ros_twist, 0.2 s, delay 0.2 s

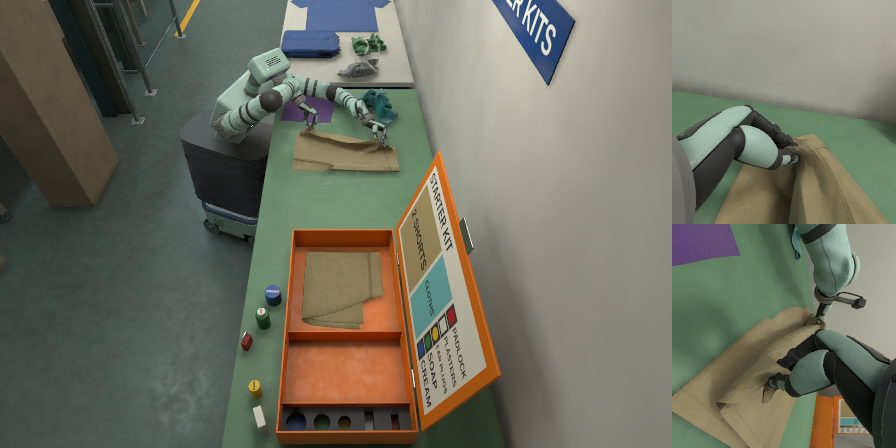R 477 -14 61, 15 -51 -85, 96 29 0, 0, tips 13 31 104, 18 41 105, 3 40 106. L 814 7 63, 33 -85 -40, -93 -36 0, 0, tips 12 -31 105, 19 -42 106, 4 -43 104. Base. Camera 1210 -1520 1238, -25 62 -74, 93 37 0

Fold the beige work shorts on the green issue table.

right_twist: {linear: {x: 0.001, y: 0.002, z: -0.001}, angular: {x: 0.00, y: 0.00, z: 0.00}}
right_gripper: {position: 0.000}
right_thumb: {thumb_x: 0.000, thumb_y: 0.000, thumb_z: 0.000}
right_index: {index_x: 0.000, index_y: 0.000, index_z: 0.000}
right_middle: {middle_x: 0.000, middle_y: 0.000, middle_z: 0.000}
left_twist: {linear: {x: 0.002, y: -0.001, z: 0.000}, angular: {x: 0.00, y: 0.00, z: 0.00}}
left_gripper: {position: 0.000}
left_thumb: {thumb_x: 0.000, thumb_y: 0.000, thumb_z: 0.000}
left_index: {index_x: 0.000, index_y: 0.000, index_z: 0.000}
left_middle: {middle_x: 0.000, middle_y: 0.000, middle_z: 0.000}
cmd_vel: {linear: {x: 0.000, y: 0.000}, angular: {z: 0.00}}
